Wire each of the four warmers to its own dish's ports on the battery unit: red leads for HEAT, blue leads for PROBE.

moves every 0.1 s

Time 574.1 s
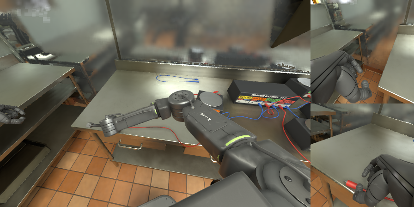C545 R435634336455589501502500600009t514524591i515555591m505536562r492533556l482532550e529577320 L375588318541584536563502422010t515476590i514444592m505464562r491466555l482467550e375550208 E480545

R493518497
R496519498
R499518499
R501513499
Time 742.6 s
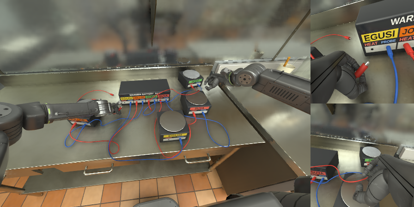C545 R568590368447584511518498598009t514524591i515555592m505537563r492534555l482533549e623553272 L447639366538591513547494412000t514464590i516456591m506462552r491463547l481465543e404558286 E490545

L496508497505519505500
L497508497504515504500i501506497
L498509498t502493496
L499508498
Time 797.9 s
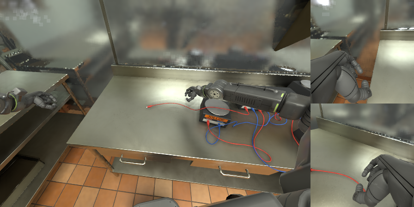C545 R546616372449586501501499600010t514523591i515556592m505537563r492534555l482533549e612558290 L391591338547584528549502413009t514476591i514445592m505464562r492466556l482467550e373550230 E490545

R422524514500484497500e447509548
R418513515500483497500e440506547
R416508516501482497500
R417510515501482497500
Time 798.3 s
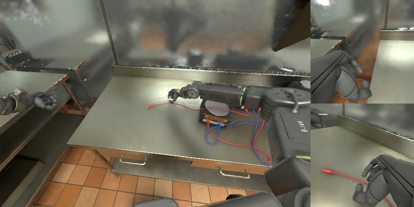C545 R525623377452587493485500599010t514523591i515556592m505537563r492534555l482533549e595561305 L391591338547584528549502413009t514476591i514445592m505464562r492466556l482467550e373550230 E490545

R424517514501484497500
R436523511501487497500
R457528507501491498500
R477529503
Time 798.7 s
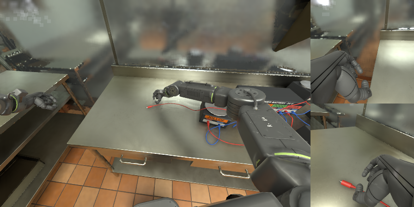C545 R501630381457589484467501594010t514523591i515556592m505537563r492534555l482533549e576569313 L391592338547584528549502413009t514476591i514445592m505464562r492466556l482467550e373551230 E490545

R491522501
hold
R500504499
hold
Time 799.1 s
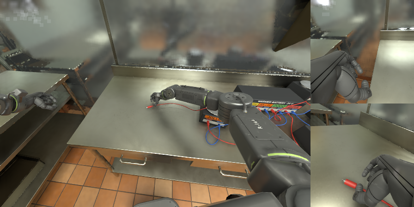C545 R498636382458589484465500594010t514523591i515556592m505537563r492534555l482533549e572573313 L391592338547584528549502413009t514476591i514445592m505464562r492466556l482467550e373551230 E490545

hold
hold
R497504497 Le500507502
R493510495
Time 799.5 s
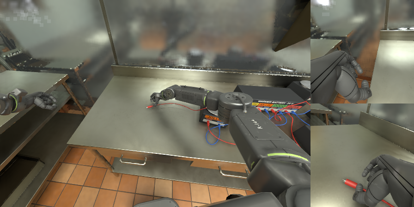C545 R497636382458589484465500594010t514523591i515556592m505537563r492534555l482533549e572572313 L391591338547584528549502413009t514476591i514445592m505464562r492466556l482467550e373550230 E490545

R491516495500499500500
R492519495
R495519496
R497516497
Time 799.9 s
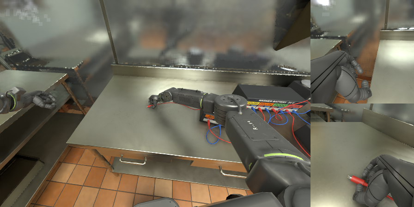C545 R495641381458589484464500593010t514523591i515556592m505537563r492534555l482533549e569575313 L391590338547584528549502413009t514476591i514445592m505464562r492466556l482467550e373551230 E490545

R500510498
hold
hold
R501501499
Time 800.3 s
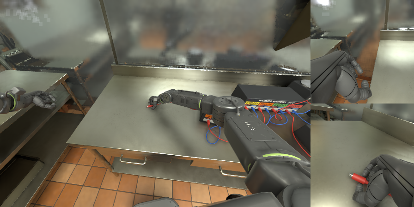C545 R494642381458589484464500593010t515524590i515555592m505537563r492534555l482533549e568577313 L391590338547584528549502413009t514476591i514445592m505464562r492466556l482467550e373551230 E490545

hold
hold
hold
Rt500505500i501495500l501499501
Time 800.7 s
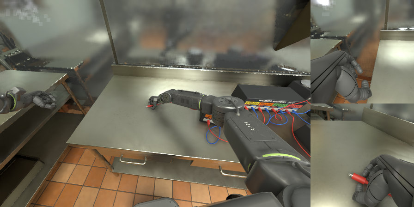C545 R494642381458589484464500593010t515523590i515555591m505537563r492534555l482533549e568577313 L391590338547584528549502413009t514476591i514445592m505464562r492466556l482467550e373551230 E490545

R501500498
Ri500495500
R501499498i500495500
R501497499t500498500i500499500
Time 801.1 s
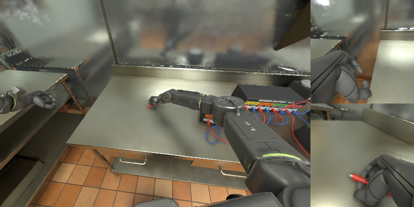C545 R494642381458589484464500593004t515527591i515550592m505537563r492534555l482532550e568577313 L391590338547584528549502413009t514476591i514445592m505464562r492466556l482467550e373551230 E490545

R501493499t500501498i501497498m500500498r500500499l500500499
R501487499t500505497i501494496m500500497r500500497l500500498
R501479498t500503498i500497498l501500498
R501472498t500503499m500500497l501500498
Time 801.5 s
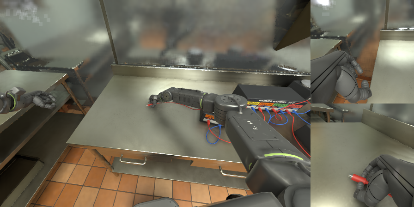C545 R494638381458589484464500593003t515527589i515549591m506537560r492534553l483532548e569575313 L391590338547584528549502413009t514476591i514445592m505464562r492466556l482467550e373551230 E490545

R501469498i500498500m500500497r500500498l501500498
R501476499r500500498l500500498
R501486498i500497499m500500497r500500498l500500498
hold
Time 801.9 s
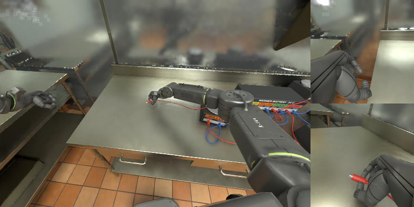C545 R494632381458589484465500594003t515527590i515549591m506537556r492534551l483533546e571571314 L391590338547584528549502413009t514476591i514445592m505464562r492466556l482467550e373551230 E490545

Rt501504499i501496498m500500498r500501498l500501499
hold
hold
R501482499e501488502
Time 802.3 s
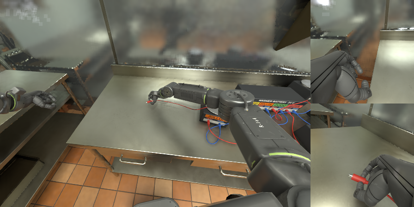C545 R494631380458589484464500593003t515528590i516549591m506537555r492535549l482534545e572571313 L391590338547584528549502413009t514476591i514445592m505464562r492466556l482467550e373551230 E490545

R502463499e506477503
R505440501500501500500t500503499l500501499e512466502
R509427501500503500500e516462500
R515418504499505500500t500504499i500495498r500501499e517459498
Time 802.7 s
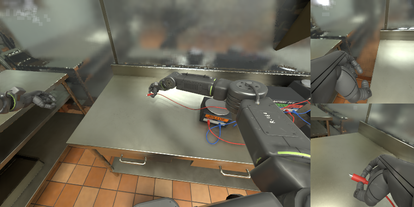C545 R496614381458589485466500594003t515528590i516549591m506537555r492535549l482534544e575562314 L391590338547584528549502413009t514476591i514445592m505464562r492466556l482467550e373551230 E490545

R521415506499507500500t501505498i501494498m500501499e516457496
R530417508499509499500t501506498m500501498r500501498l500501499
R536423510499511499500t501507497i502493496
R539436510499512499500t500508497
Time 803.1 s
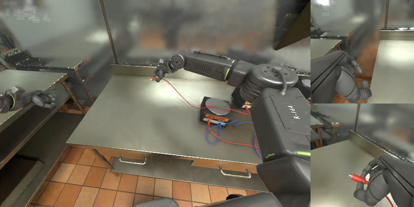C545 R503591384457589488474501597003t515528590i516548592m506538553r492536548l482535543e581548312 L391589338547584528549502413009t514476591i514445592m505464562r492466556l482467550e373551230 E490545

R536451509499511500500i501492495
R526469506499508500500t501509497
R515484503
Rt502506498i501494498
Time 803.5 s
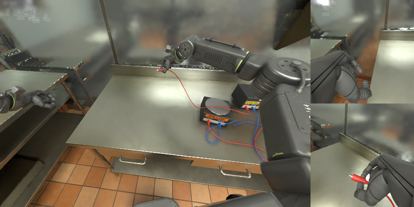C545 R512578387456589491484502599002t515528590i515548591m506538553r492536547l482535543e585543310 L391589338547584528549502413009t514476591i514445592m505464562r492466556l482467550e373551230 E490545

Rt501504499i500496499
hold
Rm500500501r499500501l500499501
B499500499
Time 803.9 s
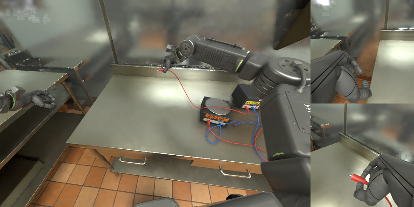C545 R513578387456589491485502599003t515528591i515549592m506538554r492536548l482535544e585543310 L391589338547584528549502413009t514476591i514445592m505464562r492466556l482467550e373550230 E490545

B493496490
B482491474
B470485456
B461482443
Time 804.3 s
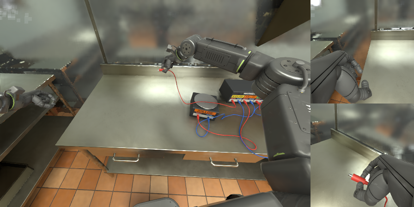C545 R514578386456590491485502599003t515528591i515549592m506538554r491536548l481534544e584542311 L392590337547584528549502413009t514476591i514445592m505464562r492466556l482467550e373550227 E490545

B456479437
B456480438
B462482446
B473487460
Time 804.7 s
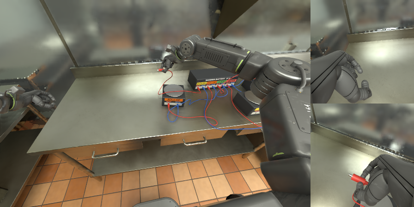C545 R512577387456589491484502599003t515528591i515549592m506538554r491536548l481534544e581543313 L391588339547584528549502413009t514476591i514445592m505464562r492466556l482467550e370551230 E490545

B486493478
hold
R496501502
hold
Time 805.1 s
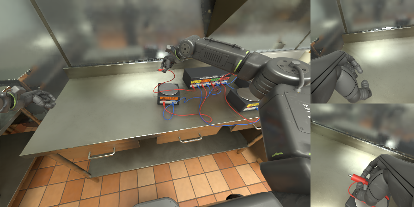C545 R512578387456589491484502599003t515528591i515549592m506538554r491536548l481534544e585543310 L391590339547584528549502413009t514476591i514445592m505464562r492466556l482467550e373550230 E490545

hold
hold
hold
hold
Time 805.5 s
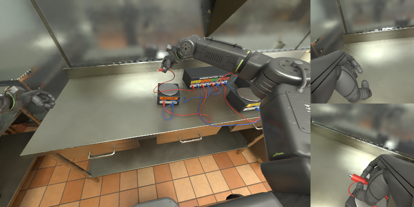C545 R512578387456589491485502599003t515528591i515549592m506538554r491536548l481534544e585543310 L391589338547584528549502413009t514476591i514445592m505464562r492466556l482467550e372551230 E490545

hold
hold
hold
hold
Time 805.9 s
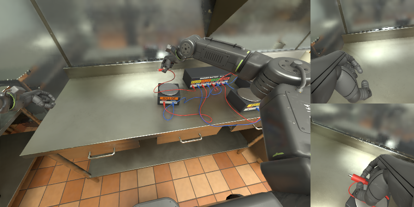C545 R512578387456589491484502599003t515528591i515549592m506538554r491536548l481534544e585543309 L391589338547584528549502413009t514476591i514445592m505464562r492466556l482467550e373550230 E490545

R516492501500504500500
R531486506499509500500
R551485510499516499500
R567489511498521499500
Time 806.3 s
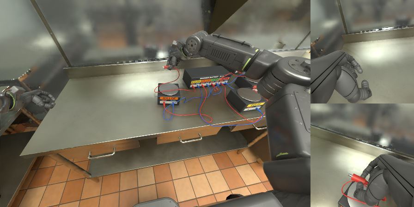C545 R520575388456589494492503600003t515528591i515549592m506538554r491536548l481534544e589542308 L391589338547584528549502413009t514476591i514445592m505464562r492466556l482467550e373550230 E490545

R578494510498524499500e529495482
R583496507498525499500m500499501e530497481
R584498504498525499500t501505497i501495497e530498479
R585499501498525499500t501506497i501494497m500500499r500500499l501500499e529499478
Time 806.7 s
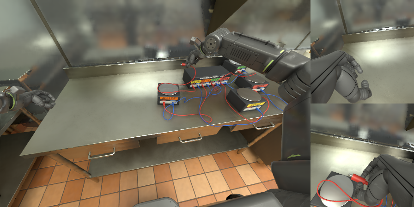C545 R548573392456590505522505597003t515528591i515549592m506537555r491536548l481534544e598541301 L391589338547584528549502413009t514476591i514445592m505464562r492466556l482467550e373551230 E490545

R585499497497526499500t501507497i502493496e528501477
R585499494497526499500t501508497e527501475
R584499490497526500500t501508496i502492495l500501499e525502477
R583499486498526500500t501509496i501491495e525503475
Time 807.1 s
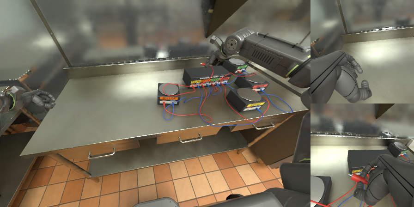C545 R574573391459590514548508587002t515528590i517548592m506538553r491536547l482535543e607541293 L391589338547584528549502413009t514476591i514445592m505464562r492466556l482467550e373551230 E490545

R582499482498526500500e524504474
R582499479498526499500m500500499
R581499475497525499500
R580499472497525500500
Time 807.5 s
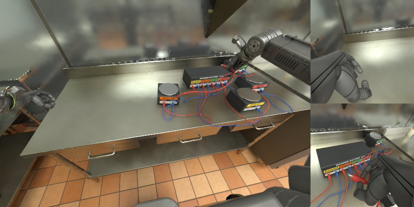C545 R600573384464591523570510570002t515528590i516548592m506538552r491536547l482535543e615543284 L391589338547584528549502413009t514476591i514445592m505464562r492466556l482467550e373551230 E490545

R578499469498525500500
R577500466498526500500
R575502462498526500500
R573507459498526501500
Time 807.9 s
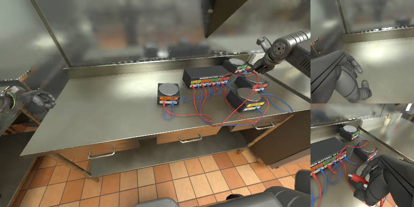C545 R622573376470591529585512551002t515528590i516548592m506538552r491536547l482535543e621546275 L391589338547584528549502413009t514476591i514445592m505464562r492466556l482467550e372551230 E490545

R568518458498524501500
R562532459498523500500
R553548462498520500500
R544561466498517500500t501507496i500493496r500501499
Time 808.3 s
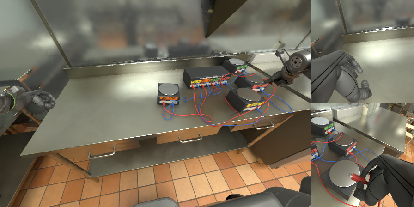C545 R644584362478591535596514525002t515528590i516548592m506538552r491536547l482535543e626551266 L391589338547584528549502413009t514476591i514445592m505464562r492466556l482467550e372551230 E490545

R535570471499513500500t501506497i500494497
R527576477499510500500t501505498
R517580483500507500500t501506497
R510581488t501508497i502493497
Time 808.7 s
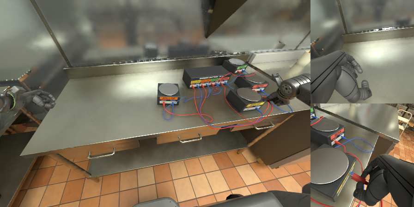C545 R653609355482591536598514515003t516528590i515548592m506538552r491537547l482535542e627555261 L391589339547584528549502413009t514476591i514445592m505464562r492466556l482467550e372550231 E490545

R505577493500502500500t501509496i502492496
R502570496
R501557497
R500543498i500491495
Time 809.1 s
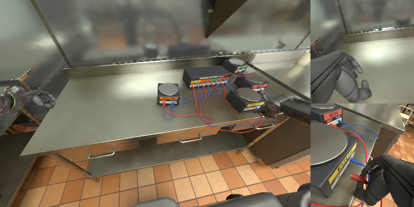C545 R654629354482591536598514513002t516528590i517548592m506538552r491537547l482535542e626558265 L391589338547584528549502413009t514476591i514445592m505464562r492466556l482467550e372550230 E490545

R499526498
R499513498
Rt500507497i501493496
Rt500504498i501495497
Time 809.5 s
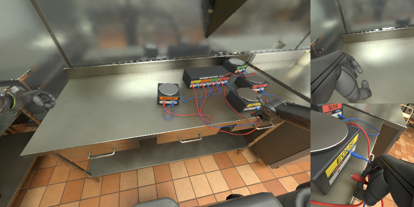C545 R654636354482591536598514514002t516528590i515548592m506538552r491537547l482535542e625559268 L391589338547584528549502413009t514476591i514445592m505464562r492466556l482467550e372550230 E490545

Rt500503499i501496498m500500501r500499501l500499501
hold
Rm500500502
Rr500500501l501500501
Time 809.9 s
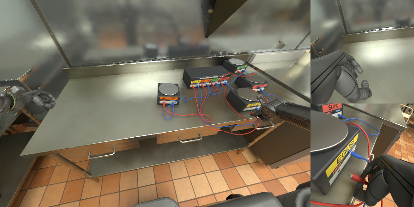C545 R654636354482591536598514514003t515527591i516548592m506538554r491535548l481534543e625559268 L391589338547584528549502413009t514476591i514445592m505464562r492466556l482467550e372550230 E490545

R499499499
hold
hold
R499499499
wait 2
R498499506497499500500t501506497i501495497e495497513
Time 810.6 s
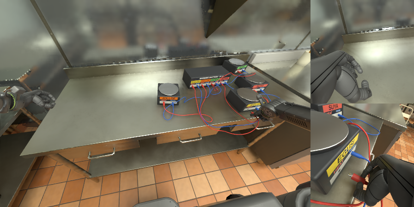C545 R653636354482591536598514514003t515527591i516548592m506538554r491536548l482535544e625559268 L391589338547584528549502413009t514476591i514445592m505464562r492466556l482467550e372550230 E490545

R498500513494497499500m500500499r500500499l500500499
R497500515494497499500i501494497
R497500512t500506498
R498499508m500500499r500501499
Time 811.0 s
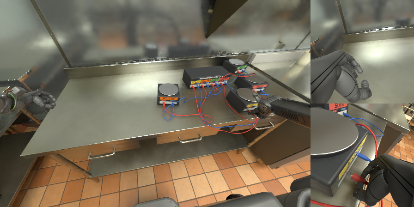C545 R653637358482593530598514515003t516528590i516548592m506538553r492536548l482535543e622559274 L391590338547584528549502413009t514476591i514445592m505464562r492466556l482467550e372551230 E490545

R499498505
R499498504
R499499504
hold
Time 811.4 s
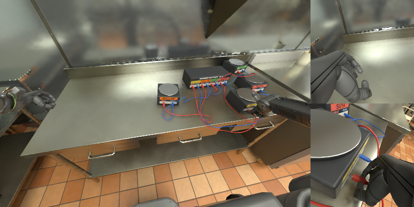C545 R652636360482594530598514515003t515528590i516548592m506538553r492536547l482535543e621559276 L391590338547584528549502413009t514476591i514445592m505464562r492466556l482467550e372551231 E490545

Rt501507498
R499499501t502508497i501492496
Rt502509496
Rt502510496i502490495
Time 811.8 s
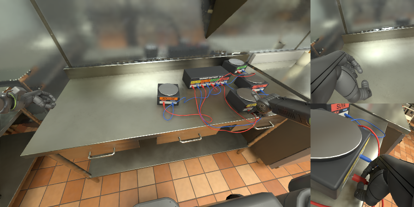C545 R652636360482594530598514515002t514528590i515548592m506538553r492536547l482535543e621559277 L391590339547584528549502413009t514476591i514445592m505464562r492466556l482467550e372551231 E490545

Rt502511495i502489494
Rt503512494i503488493
R499499501500501500500t503516491i503484489
R498499501500503500500t504521487i504480485
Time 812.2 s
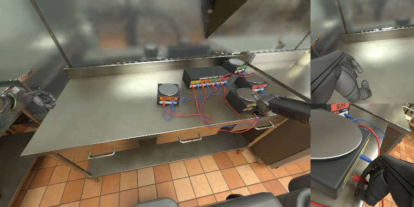C545 R652636360482594530598514515001t514529590i515548591m506538553r492536547l482535543e621559277 L391590339547584528549502413009t514476591i514445592m505464562r492466556l482467550e372551231 E490545

R497499502501505500500
R497499503
R497499504
R497499505
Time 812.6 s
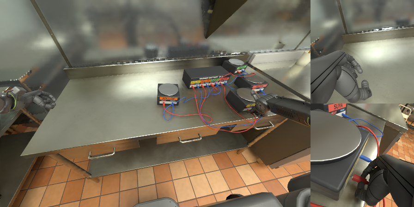C545 R652636361483593532598514511001t514529590i515548591m506538553r492536547l482535543e620560278 L391590339547584528549502413009t514476591i514445592m505464562r492466556l482467550e372551231 E490545

R497499506
hold
hold
hold
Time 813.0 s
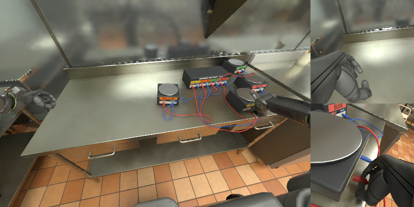C545 R652636362483593532598514511001t513529590i515548591m506538553r492536547l482535543e620560279 L391590339547584528549502413009t514476591i514445592m505464562r492466556l482467550e372551232 E490545

R498499501t505518489i504482488
R499499499t503508496i502492496
Rt500499500i500499500
R499499499t500499500i500501500
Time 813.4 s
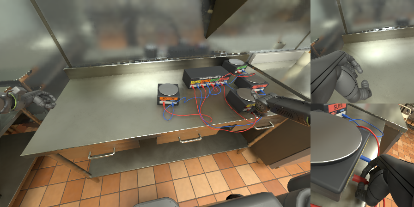C545 R652636361483593532598514511003t513528590i516549592m506538553r492536547l482535543e620560278 L391590339547584528549502413009t514476591i514445592m505464562r492466556l482467550e372551231 E490545

R500499495t500498500i500501500
R501499490t500498499i499502499
R501498487
R500498486t500499500
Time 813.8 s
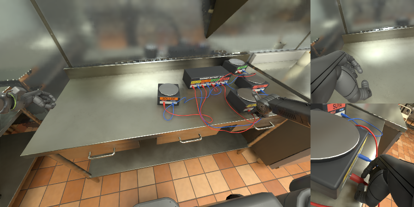C545 R652636359483593532598514511006t513526590i515551591m506538553r492536547l482535543e622559275 L391590338547584528549502413009t514476591i514445592m505464562r492466556l482467550e373551230 E490545

Rt501500501i500502500m500499504r500500502l500499503
Rm500500505r500498505
Rm500500506r500499503l501498503
Rt501500500m500500505r500498505l501499504
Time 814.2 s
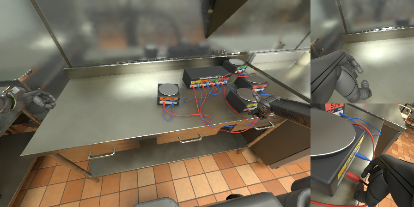C545 R652636357483593532598514511007t514526590i515553591m506537558r492535551l482533546e622559273 L391590338547584528549502413009t514476591i514445592m505464562r492466556l482467550e372551230 E490545

Rm500499504r500499504
R500499498
Rt500503500i500498500m500500502r500500502l500500502
R500502497t500505500i500495500
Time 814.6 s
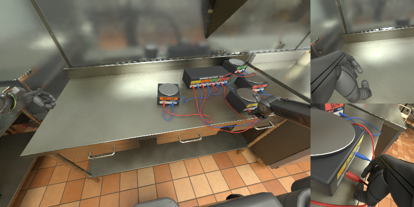C545 R652636357483593532598514511006t514526590i515553591m506536562r492534555l482533549e623559273 L391590338547584528549502413009t514476591i514445592m505464562r492466556l482467550e372551230 E490545

R500504497
Ri500495500
R499502498t500502500i500495500
Rt500502500
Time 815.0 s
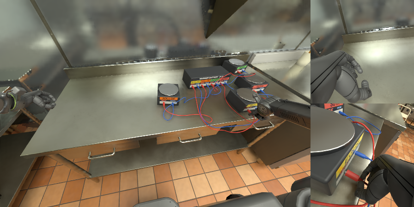C545 R652637356483593532598514511000t514531591i515546592m506537562r492534555l482533550e623559273 L391590338547584528549502413009t514476591i514445592m505464562r492466556l482467550e372551230 E490545

Rt500499500i500499500
Rt501504497i501495497m500500499r500500499l500500499
R500499499t501508496i502491495m500500497r500500497l500500498
R500498502t501511495i502490494l501500498
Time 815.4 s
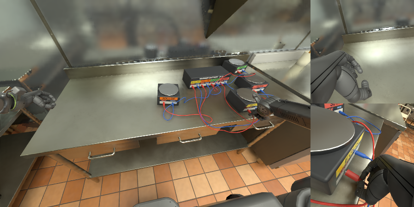C545 R652637356483593532598514511000t515531590i517545592m506537560r492534554l482533549e623559273 L391590338547584528549502413009t514476591i514445592m505464562r492466556l482467550e372551230 E490545

R499496506m500500497l501500498
R498496509i501490494m500500497r500500498l501501498
R497497510500500500500t502510495r500500498
R497498509m500500497r500500498l500500498
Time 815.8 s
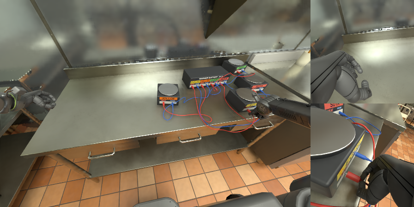C545 R652637358483593531598514511000t512532590i516545592m506537557r492534552l483533547e621559275 L391590339547584528549502413009t514476591i514445592m505464562r492466556l482467550e372551231 E490545

Rr500500498l500500498
R497498503
R498497498m500500498r500500498l500500498
hold
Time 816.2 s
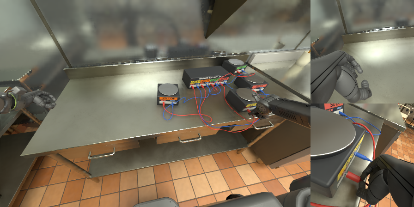C545 R652637358483593531598514510000t512532590i516545592m506537555r492534549l482533544e621559275 L391590339547584528549502413009t514476591i514445592m505464562r492466556l482467550e372551231 E490545

hold
Rm500501498r500501499l500501499
hold
hold
hold
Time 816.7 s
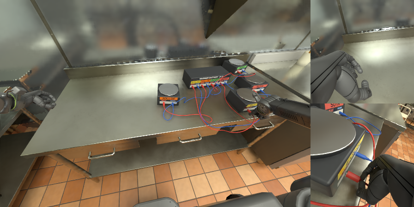C545 R652637357483593531598514511000t512532590i516545592m506538552r492535548l482534543e622559274 L391590339547584528549502413009t514476591i514445592m505464562r492466556l482467550e372551231 E490545

R498499505r499501499l500501499
R497499509
R496499510
R496499509
